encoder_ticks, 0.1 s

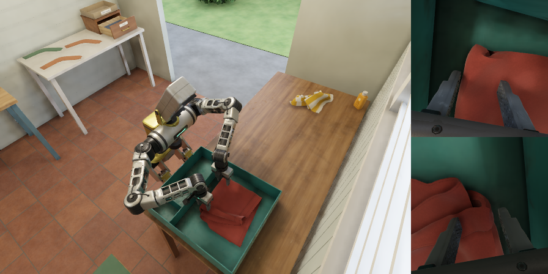R joints 95 53 -86 110 -89 93 147, 436 -218 50, 10 0 -100, -100 0 -10, 49. L joints 120 2 -116 87 -63 68 164, 436 -42 50, 10 0 -100, 100 0 10, 49. Torso joints 233. Base. Camera 824 -615 1180, -44 51 -74, 79 61 -5
3129,2652,1065,3298,1033,3107,3715,49,3409,2067,723,3034,1337,2824,3912,49,233,0,0,2048

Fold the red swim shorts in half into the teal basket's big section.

3140,2653,1074,3301,1050,3125,3719,49,3419,2072,734,3036,1350,2840,3910,49,233,0,0,2048
